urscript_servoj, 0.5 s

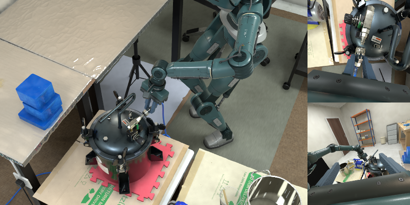R joints 27 31 -3 135 -88 64 -10, 378 -76 694, 30 95 -7, 95 -30 -8, 110. L joints 78 61 -93 91 -107 66 65, 523 372 381, 25 6 -97, 50 -86 7, 21. Torso joints 368. Camera 791 1343 1633, -18 -61 -77, -95 30 -1
servoj([0.4654, 0.5423, -0.0594, 2.3533, -1.5404, 1.1234, -0.1825]) # right
rq_move(0) # right
servoj([1.3568, 1.0708, -1.6240, 1.5940, -1.8761, 1.1561, 1.1354]) # left
rq_move(206) # left
set_torso([0.368])

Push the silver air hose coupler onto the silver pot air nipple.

servoj([1.3567, 1.0333, -1.6125, 1.4943, -1.8226, 1.1636, 1.0460]) # left
rq_move(254) # left
